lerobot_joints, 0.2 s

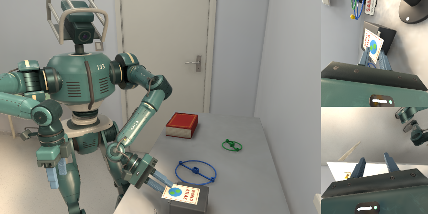R joints 106 43 -111 100 -80 79 -6, 469 -202 172, -1 0 -100, -86 50 0, 54. L joints 89 0 -127 76 48 -91 43, 585 108 87, 64 59 -50, -36 -35 -87, 26. Torso joints 362. Base. Camera 1143 -244 611, -81 48 -34, 51 86 -1
{"right_j1.pos": 106.4, "right_j2.pos": 43.2, "right_j3.pos": -111.3, "right_j4.pos": 100.4, "right_j5.pos": -79.6, "right_j6.pos": 78.7, "right_j7.pos": -6.0, "right_grip.pos": 49, "left_j1.pos": 89.5, "left_j2.pos": 0.1, "left_j3.pos": -126.7, "left_j4.pos": 75.6, "left_j5.pos": 48.3, "left_j6.pos": -90.6, "left_j7.pos": 43.1, "left_grip.pos": 24, "t1.pos": 362.0, "forward.pos": 0.0, "left.pos": 0.0, "turn_left.pos": 0.0}

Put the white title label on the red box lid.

{"right_j1.pos": 106.4, "right_j2.pos": 43.2, "right_j3.pos": -111.3, "right_j4.pos": 100.3, "right_j5.pos": -79.6, "right_j6.pos": 78.8, "right_j7.pos": -5.9, "right_grip.pos": 49, "left_j1.pos": 89.6, "left_j2.pos": 0.2, "left_j3.pos": -126.5, "left_j4.pos": 75.6, "left_j5.pos": 48.3, "left_j6.pos": -90.7, "left_j7.pos": 42.9, "left_grip.pos": 23, "t1.pos": 361.9, "forward.pos": -0.1, "left.pos": 0.1, "turn_left.pos": 0.0}
